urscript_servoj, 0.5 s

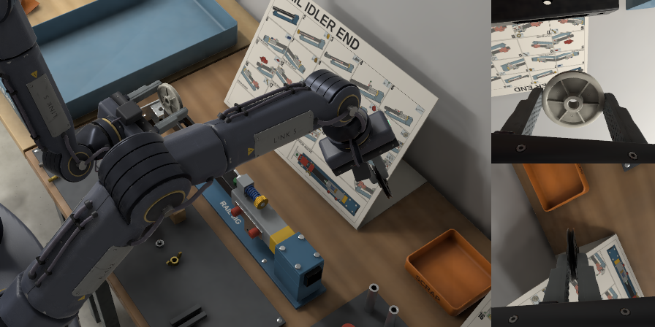R joints -12 41 -14 59 -24 57 -62, 680 -271 205, 41 -17 -90, -84 32 -44, 8. L joints -31 41 2 134 -137 86 144, 492 94 175, 98 17 -9, -15 97 21, 64. Torso joints 506. Base. Camera 54 -800 1206, 36 52 -78, 82 -57 0
servoj([-0.2037, 0.7182, -0.2483, 1.0361, -0.4169, 1.0004, -1.0772]) # right
rq_move(236) # right
servoj([-0.5401, 0.7182, 0.0290, 2.3371, -2.3863, 1.5010, 2.5167]) # left
rq_move(106) # left
set_torso([0.506])
set_base([0.000, 0.000, 0.0000])

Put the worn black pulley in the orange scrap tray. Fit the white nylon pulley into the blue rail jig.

servoj([-0.0324, 0.8005, -0.2833, 1.0529, -0.4503, 0.6460, -1.0906]) # right
rq_move(255) # right
servoj([-0.5326, 0.8283, -0.0030, 2.2238, -2.4436, 1.5654, 2.5318]) # left
rq_move(129) # left
set_base([0.000, 0.000, -0.0006])
